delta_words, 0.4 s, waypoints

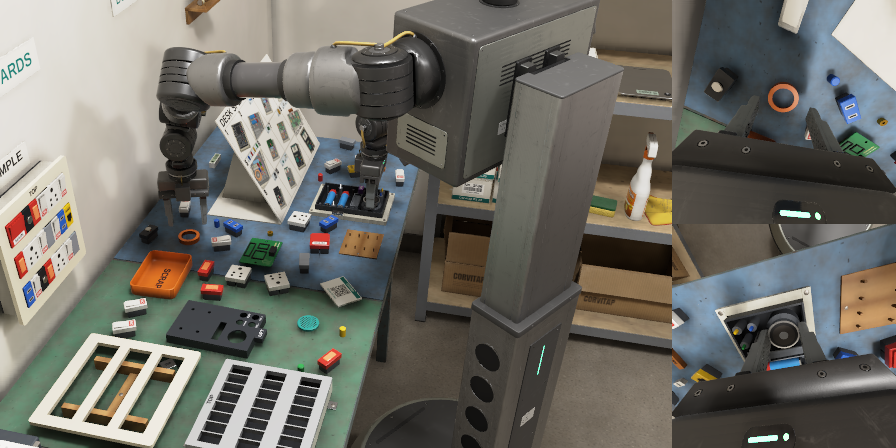R 105 999 1581, 0 100 0, -22 0 -98, 39. L -332 989 1462, 0 100 0, 99 0 12, 66. Base. Camera 1045, 1 56 83, 100 -2 0

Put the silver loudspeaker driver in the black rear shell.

R down 8 tipaway 0 close 10 L right 0
